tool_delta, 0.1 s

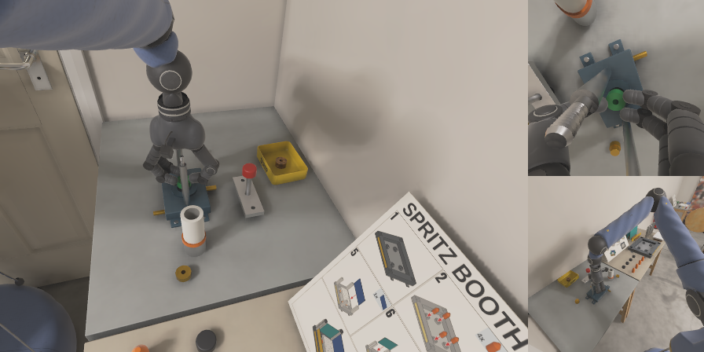R -141 524 535, 1 100 0, -99 1 13, 20, tips 0 -24 158, 15 19 160, -15 17 160. Base. Camera 578, 6 68 73, 100 -8 0

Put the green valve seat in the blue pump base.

R500501505500500500485t500504498i500495498m500498500 B500500500
